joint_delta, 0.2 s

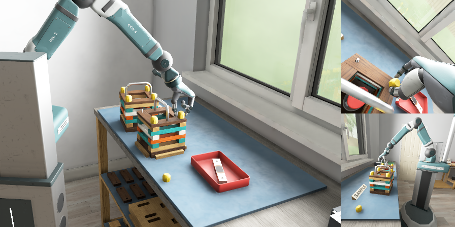R joints 69 28 109 12 -1, 271 -508 176, -5 10 -99, 37 -92 -11, 15, tips 15 25 124, 19 66 125, 6 43 69. Torso joints 663. Base. Camera -1036 -506 714, 92 3 -38, 4 -100 3

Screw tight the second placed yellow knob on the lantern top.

R480494517463246493t500510499i498494499m500500503 B500500500
